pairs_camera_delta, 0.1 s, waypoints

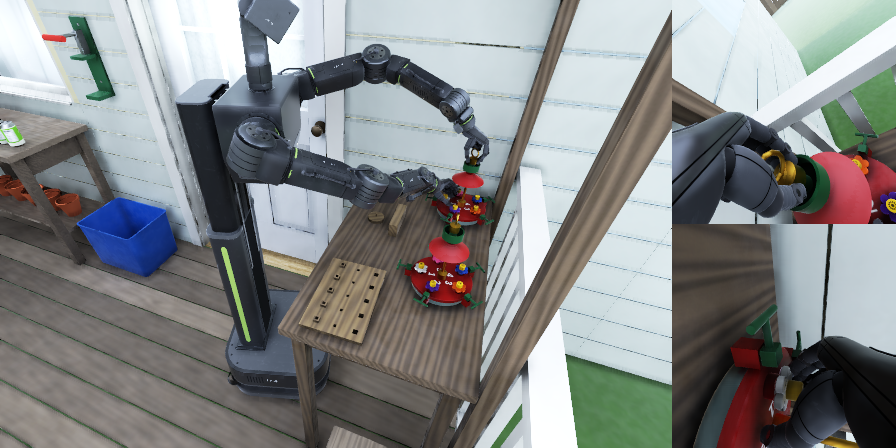R 415 -85 1270, 69 66 30, 30 -64 71, 45, tips 8 12 104, 14 70 105, 3 69 105, -10 70 102, -23 71 92. L 451 -212 1146, -1 78 63, -100 -6 6, 17, tips 14 -25 104, 20 -54 105, 5 -55 105, -8 -34 49, -18 -34 44. Base. Camera 774, 0 -78 -62

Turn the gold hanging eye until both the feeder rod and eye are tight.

R: position x=+0 y=+7 z=+3 rotation rx=-0.5 ry=-0.1 rz=+0.7 grip=+1 thumb thumb_x=+4 thumb_y=-1 thumb_z=+0 index index_x=+4 index_y=-1 index_z=+1 middle middle_x=+0 middle_y=+0 middle_z=+0 ring ring_x=+0 ring_y=+0 ring_z=+0 little little_x=+0 little_y=+1 little_z=+0 | L: position x=+3 y=+0 z=+1 rotation rx=-0.8 ry=+33.6 rz=+26.7 grip=-15 thumb thumb_x=-2 thumb_y=-13 thumb_z=-4 index index_x=-1 index_y=+6 index_z=-2 middle middle_x=+0 middle_y=+6 middle_z=-2 ring ring_x=+0 ring_y=-1 ring_z=-1 little little_x=+0 little_y=+0 little_z=-1 | base forward=+0 left=+0 turn_left=+0.0
